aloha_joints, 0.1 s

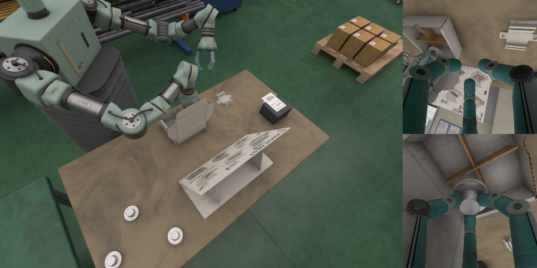R joints 72 14 -73 82 112 -128 33, 553 -56 104, 6 -7 -100, 25 97 -6, 23, tips 0 -20 146, 17 10 145, -15 9 145. L joints 57 25 -20 76 123 -135 -33, 600 183 186, 7 -58 -81, 40 76 -51, 28, tips 0 22 146, 19 -11 146, -19 -11 147. Torso joints 401. Base. Camera 651 -609 846, -3 52 -85, 99 13 4
[0.991, 0.431, -0.350, 1.322, 2.139, -2.360, -0.567, 0.20, 0.000, 0.022, 0.146, 0.019, -0.011, 0.146, -0.019, -0.011, 0.147, 1.264, 0.239, -1.270, 1.434, 1.947, -2.228, 0.575, 0.16, 0.000, -0.020, 0.146, 0.017, 0.010, 0.145, -0.015, 0.009, 0.145, 0.401, 0.000, 0.000, 0.000]

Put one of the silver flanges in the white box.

[0.990, 0.432, -0.350, 1.325, 2.141, -2.359, -0.566, 0.20, 0.000, 0.022, 0.146, 0.019, -0.011, 0.146, -0.019, -0.011, 0.147, 1.263, 0.207, -1.259, 1.370, 1.903, -2.210, 0.561, 0.06, 0.000, 0.002, 0.133, -0.008, -0.008, 0.127, 0.009, -0.007, 0.127, 0.401, 0.000, 0.000, 0.000]
